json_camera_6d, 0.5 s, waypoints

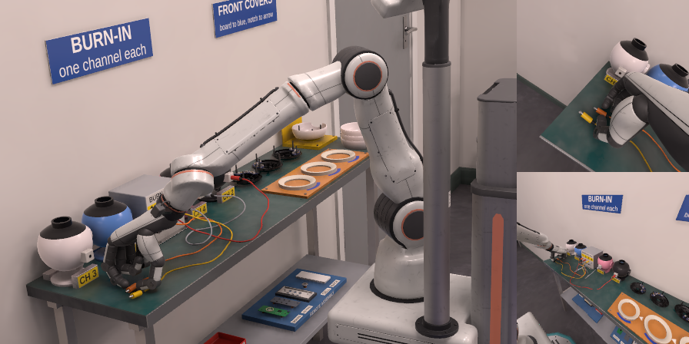R -270 256 1664, -1 99 14, -91 -7 41, 7, tips 24 46 154, 25 87 157, 9 62 105, -14 57 93, -31 55 84. Base. Camera 1537, -7 -95 -31
{"arm": {"position": [-0.270, 0.256, 1.664], "rotation": [-0.412, 0.124, -0.903, -0.911, -0.068, 0.407], "gripper": 0.007, "thumb": [0.024, 0.046, 0.154], "index": [0.025, 0.087, 0.157], "middle": [0.009, 0.062, 0.105], "ring": [-0.014, 0.057, 0.093], "little": [-0.031, 0.055, 0.084]}, "base": [0.000, 0.000, 0.000]}

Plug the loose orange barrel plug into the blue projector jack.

{"arm": {"position": [-0.269, 0.258, 1.665], "rotation": [-0.413, 0.124, -0.902, -0.911, -0.066, 0.408], "gripper": 0.001, "thumb": [0.024, 0.052, 0.154], "index": [0.025, 0.079, 0.157], "middle": [0.009, 0.062, 0.105], "ring": [-0.015, 0.057, 0.093], "little": [-0.030, 0.056, 0.084]}, "base": [0.000, 0.000, 0.000]}
